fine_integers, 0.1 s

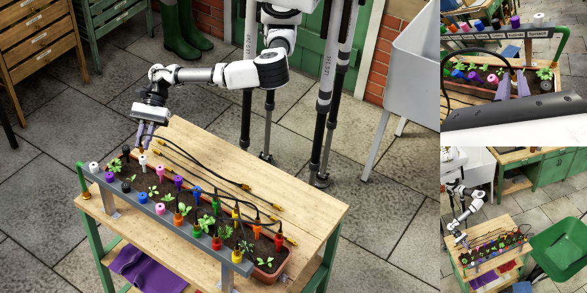R 796 -217 1005, 85 14 -51, 16 -99 0, 14. Base. Camera 1743 504 2199, -63 -30 -72, -43 90 -1
79600,-21712,100501,-26499,-2147,-15177,1443,0,0,0

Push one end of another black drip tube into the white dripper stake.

79915,-21539,99802,-26495,-2157,-15166,0,2,3,0
